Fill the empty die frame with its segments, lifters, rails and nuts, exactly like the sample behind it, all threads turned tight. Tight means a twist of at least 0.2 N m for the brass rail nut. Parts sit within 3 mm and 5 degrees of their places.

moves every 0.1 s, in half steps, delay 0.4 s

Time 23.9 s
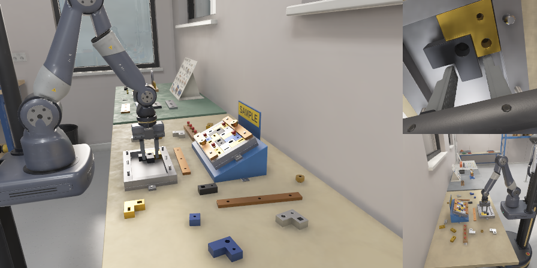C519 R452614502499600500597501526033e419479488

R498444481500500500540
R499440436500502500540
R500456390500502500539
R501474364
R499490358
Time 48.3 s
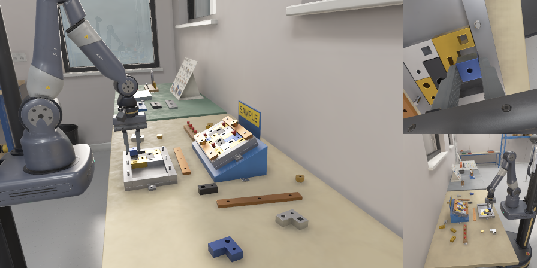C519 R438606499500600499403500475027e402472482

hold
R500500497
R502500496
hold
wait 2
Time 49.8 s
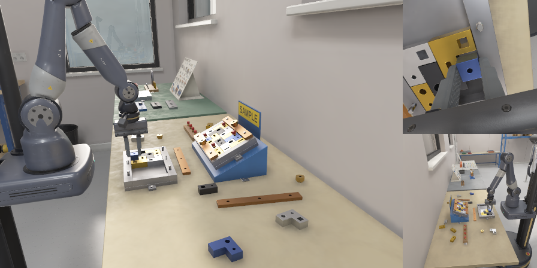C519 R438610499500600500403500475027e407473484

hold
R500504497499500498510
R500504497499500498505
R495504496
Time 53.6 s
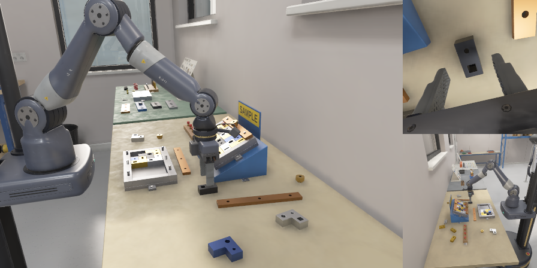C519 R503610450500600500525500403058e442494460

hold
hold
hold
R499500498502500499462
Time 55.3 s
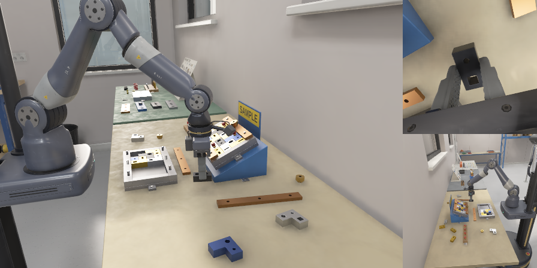C519 R498606454500600500499500400028e439491462

R387498569503580500500
R391502569503578500500
R404510559501572502500
R426520545501564502500
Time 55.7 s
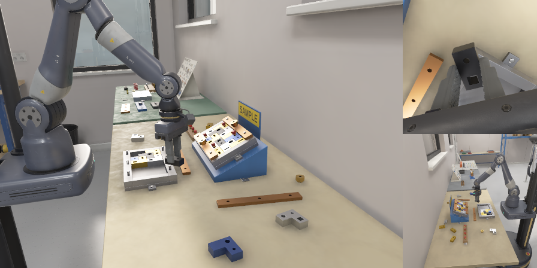C519 R475600468500600499445500416028e422479469

R458530527503546500500
R483532510501526502500
R497520500500512500500
R502506499
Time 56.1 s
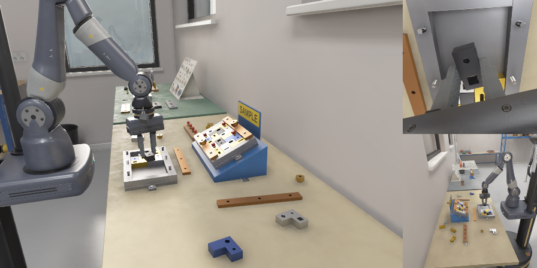C519 R453602481500600499409500458028e408473474

R500500500500500500500
hold
hold
R499500498
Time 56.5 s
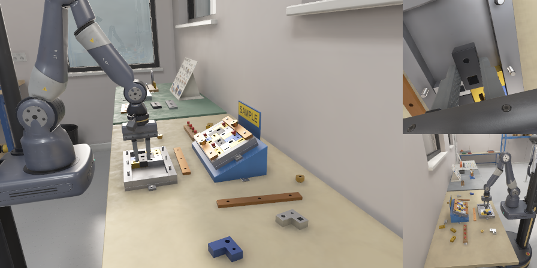C519 R449607483500600500403500475028e411474476

R499504498
R500508500
R500512500
R500520500
R498526501
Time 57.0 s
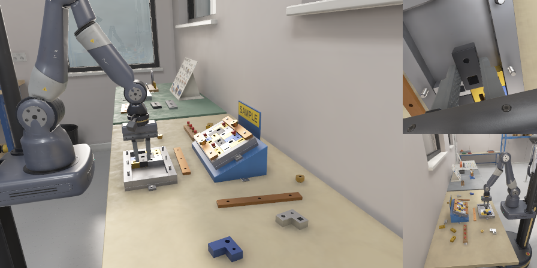C519 R449608484500600500403500475028e411474477

R498520501
R498510501
hold
hold
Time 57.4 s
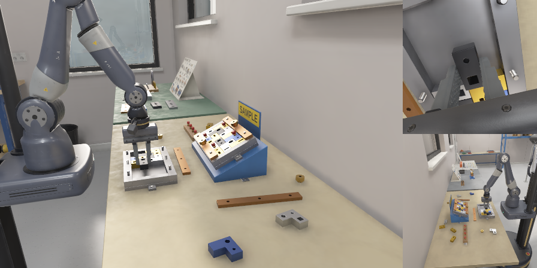C519 R450611484500600500403500475028e415475477

hold
R500498500502500499510
R500498500500500500505
hold
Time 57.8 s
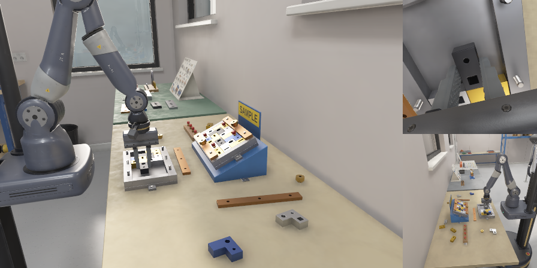C519 R449614484500600500403500475028e418477478

hold
R499500498
hold
hold
hold
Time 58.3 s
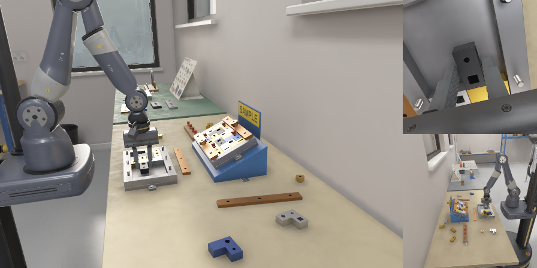C519 R449614484500600499403500475033e418477478

hold
hold
R500500497
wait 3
R498474501502494499540
R496446508502488499540
R486432541500476500540
R477436580498464501540
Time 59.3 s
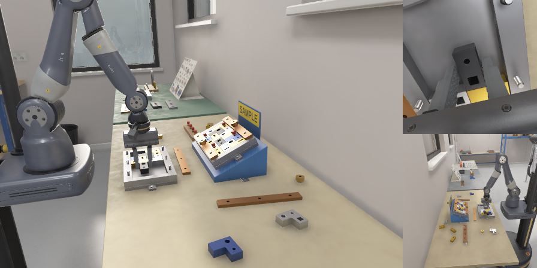C519 R450614484500600499403500475033e418477478

R469452608500456500532
R465472621501452502500
R463488628501450502500
R464496629501448502500
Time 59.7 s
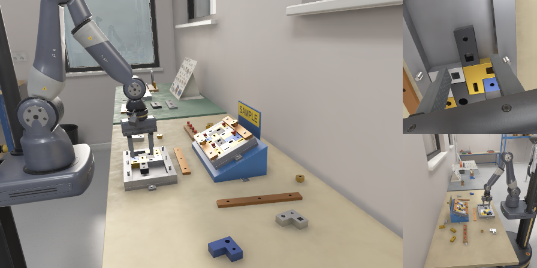C519 R448603490501600500407500462058e407473478

R464500629501446502500
R463500628501446502500
R461502629501446502500
R462506626503448500500
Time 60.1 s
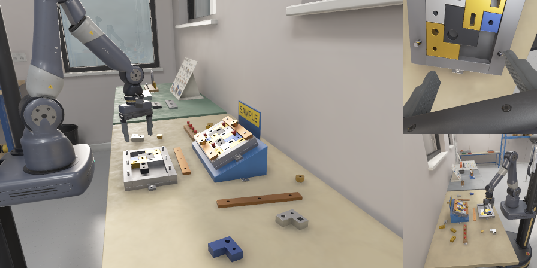C519 R440597516501600499427500432086e399471484

R465514626503448500500
R465522621501448502500
R471536602501450502500
R478544574501454502500
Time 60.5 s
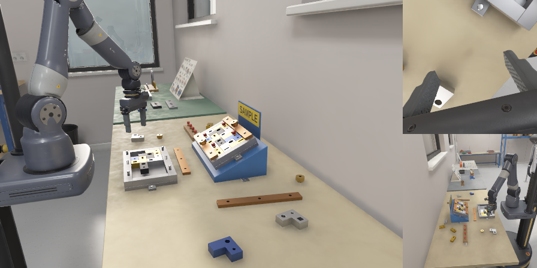C519 R432598544501600499460499408086e400474497

R487544542503462500500
R495538516503470500500
R500522503
R500508500500494500500
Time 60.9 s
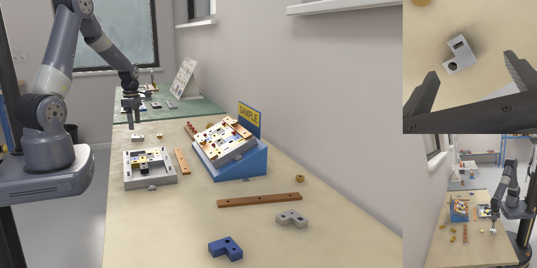C519 R426603567500600499496499400086e401482514

hold
hold
R499518496500504500486
R499536496500506500480
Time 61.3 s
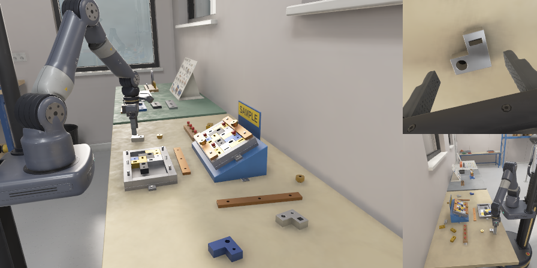C519 R424610571500600500514500401086e402487521

R499534496
R499520498
R499508498
hold
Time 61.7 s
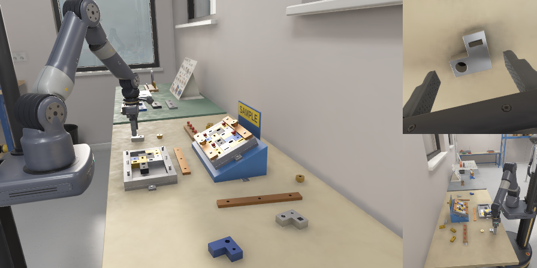C519 R424613571500600499513499401081e402488522

hold
R500498497503500500460
R500498497503500500460
R499498498500500500460
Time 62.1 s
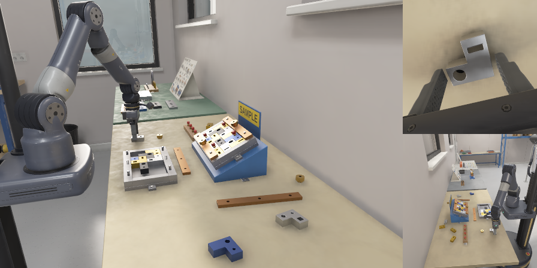C519 R424617571500600499513499401066e404490525

R499498498500500500460
R500498500500500500490
R502498499500500500490
R500498497500500500490
hold
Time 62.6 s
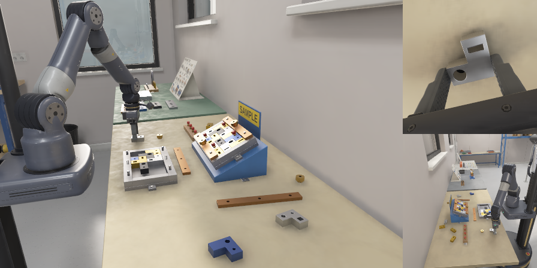C519 R424617571500600500513500401056e404490525

hold
hold
hold
hold
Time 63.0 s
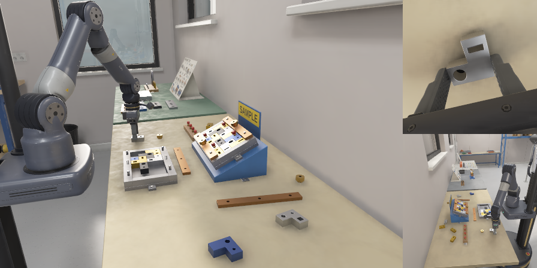C519 R424617571500600501513501401055e404490525

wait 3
R501468494500508500500
R504440482500518500500
R517430442500530500500
R531434402500540500500
R539452376500546500500
R542472366497550500500
R543488363497552500500
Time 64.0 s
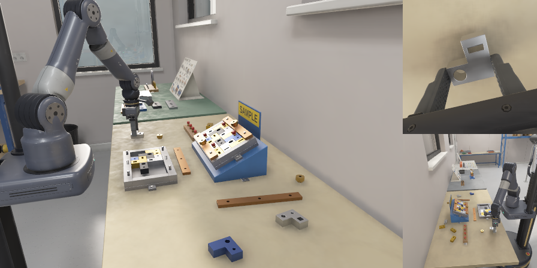C519 R425611570500600501506501400055e402486521

R544494362500554500500
R543498360500554500500
R543498360497554500500
R543498360497554500500
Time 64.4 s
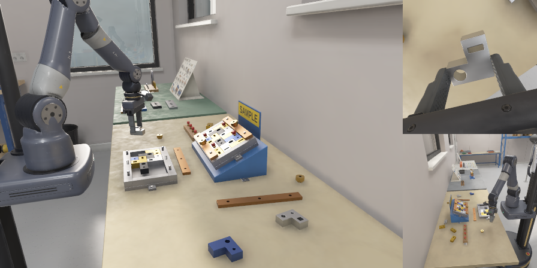C519 R432601546500600501473500404055e402476502

R543498363499552498500
R543500360499552498500
R543502363497550500500
R537508380497546500500
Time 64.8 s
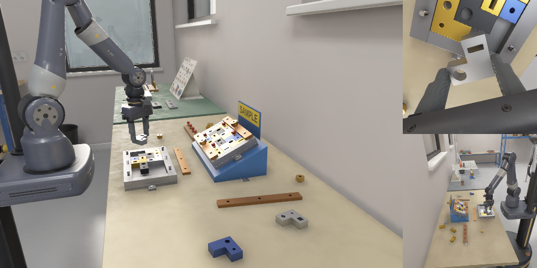C519 R442600516499600501437500422055e402473487

R530518400497542500500
R519528438497532500500
R509534476498518501500
R502524493500508500500
